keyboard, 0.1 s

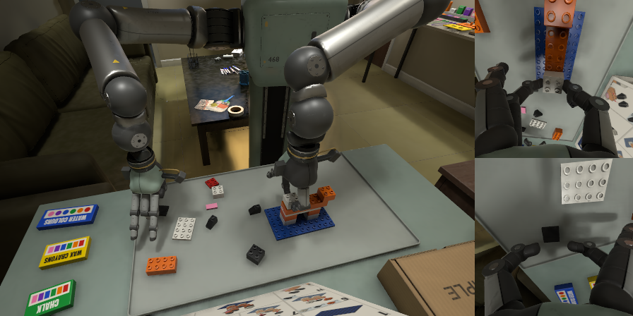R -227 521 420, 0 100 -1, -7 -1 -100, 40, tips 0 -30 129, 23 103 129, 0 28 131, -23 103 129. L 118 462 384, -1 100 4, 26 4 -97, 24, tips 0 20 144, 23 -78 145, 0 -22 145, -23 -88 140. Base. Camera 560, -2 65 76, 100 3 0

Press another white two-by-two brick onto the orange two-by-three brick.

L> r3 w1 x14
